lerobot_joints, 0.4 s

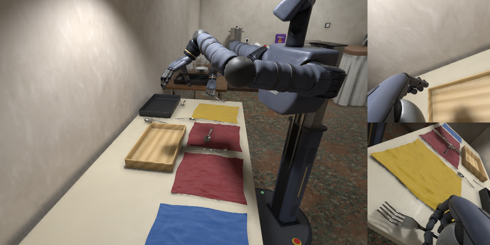R joints -30 99 -53 51 11 79 24, 169 -686 832, 0 0 -100, 38 93 0, 0, tips 17 36 106, 19 52 108, 7 45 64, -10 42 57, -22 41 52. L joints 98 6 -78 89 61 -97 78, 547 -72 1130, 0 0 -100, -100 0 0, 96, tips 15 12 123, 21 -106 124, 4 -106 125, -13 -107 122, -28 -104 102. Torso joints 702. Base. Camera 685 865 1409, -16 -88 -44, -98 18 -1
{"right_j1.pos": -29.6, "right_j2.pos": 98.8, "right_j3.pos": -53.2, "right_j4.pos": 51.4, "right_j5.pos": 10.6, "right_j6.pos": 79.2, "right_j7.pos": 24.4, "right_grip.pos": 0, "right_thumb_x.pos": 17.3, "right_thumb_y.pos": 36.1, "right_thumb_z.pos": 105.9, "right_index_x.pos": 19.0, "right_index_y.pos": 52.4, "right_index_z.pos": 107.9, "right_middle_x.pos": 6.7, "right_middle_y.pos": 44.6, "right_middle_z.pos": 64.4, "right_ring_x.pos": -10.1, "right_ring_y.pos": 41.9, "right_ring_z.pos": 57.3, "right_little_x.pos": -21.7, "right_little_y.pos": 41.1, "right_little_z.pos": 52.5, "left_j1.pos": 98.2, "left_j2.pos": 6.3, "left_j3.pos": -77.9, "left_j4.pos": 89.4, "left_j5.pos": 61.1, "left_j6.pos": -97.3, "left_j7.pos": 78.1, "left_grip.pos": 100, "left_thumb_x.pos": 15.1, "left_thumb_y.pos": 12.0, "left_thumb_z.pos": 123.1, "left_index_x.pos": 21.1, "left_index_y.pos": -105.7, "left_index_z.pos": 124.2, "left_middle_x.pos": 4.0, "left_middle_y.pos": -106.2, "left_middle_z.pos": 125.3, "left_ring_x.pos": -12.5, "left_ring_y.pos": -106.9, "left_ring_z.pos": 121.6, "left_little_x.pos": -28.1, "left_little_y.pos": -104.4, "left_little_z.pos": 102.2, "t1.pos": 701.8, "forward.pos": 0.0, "left.pos": 0.0, "turn_left.pos": 0.0}

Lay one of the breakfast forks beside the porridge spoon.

{"right_j1.pos": -28.9, "right_j2.pos": 102.2, "right_j3.pos": -56.3, "right_j4.pos": 56.5, "right_j5.pos": 13.8, "right_j6.pos": 77.2, "right_j7.pos": 23.2, "right_grip.pos": 0, "right_thumb_x.pos": 17.7, "right_thumb_y.pos": 40.1, "right_thumb_z.pos": 103.7, "right_index_x.pos": 19.8, "right_index_y.pos": 49.2, "right_index_z.pos": 106.2, "right_middle_x.pos": 6.7, "right_middle_y.pos": 44.7, "right_middle_z.pos": 64.4, "right_ring_x.pos": -10.5, "right_ring_y.pos": 41.4, "right_ring_z.pos": 57.8, "right_little_x.pos": -21.2, "right_little_y.pos": 40.3, "right_little_z.pos": 53.2, "left_j1.pos": 98.2, "left_j2.pos": 6.4, "left_j3.pos": -77.9, "left_j4.pos": 89.5, "left_j5.pos": 61.1, "left_j6.pos": -97.3, "left_j7.pos": 78.1, "left_grip.pos": 100, "left_thumb_x.pos": 15.1, "left_thumb_y.pos": 12.0, "left_thumb_z.pos": 123.1, "left_index_x.pos": 21.1, "left_index_y.pos": -105.7, "left_index_z.pos": 124.2, "left_middle_x.pos": 4.0, "left_middle_y.pos": -106.2, "left_middle_z.pos": 125.3, "left_ring_x.pos": -12.5, "left_ring_y.pos": -106.9, "left_ring_z.pos": 121.6, "left_little_x.pos": -28.1, "left_little_y.pos": -104.4, "left_little_z.pos": 102.2, "t1.pos": 701.8, "forward.pos": 0.0, "left.pos": 0.0, "turn_left.pos": 0.0}
